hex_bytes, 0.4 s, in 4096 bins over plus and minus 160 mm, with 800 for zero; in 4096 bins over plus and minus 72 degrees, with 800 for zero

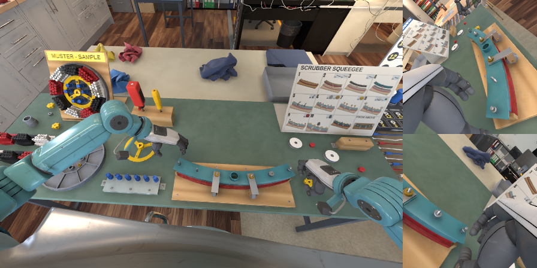R 323 522 182, 0 100 0, -4 0 100, 13, tips 17 27 106, 17 67 108, 7 44 74. L -106 508 280, 0 100 0, -98 0 -21, 62, tips 15 -8 125, 23 -85 126, 7 -85 126. Base. Camera 651, 0 82 58, 100 0 0

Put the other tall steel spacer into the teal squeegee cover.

800800800800800800DC58008008008008008008008008008008008008008008005968008008008008008008008008007C3D69743
